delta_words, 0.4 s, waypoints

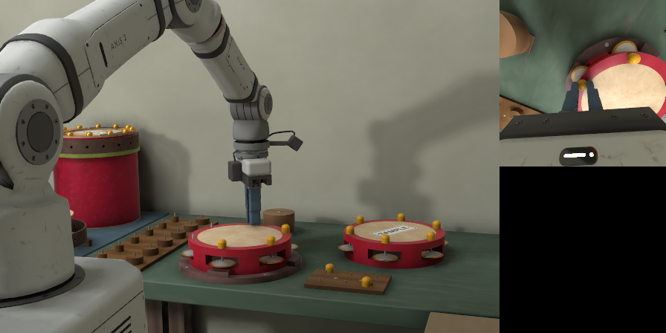R 1 325 1365, 0 100 1, 26 1 -97, 14. Base. Camera 397, 0 16 99, 100 2 0

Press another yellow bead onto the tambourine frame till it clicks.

R down 2 tipaway 0 open 11 B500500500
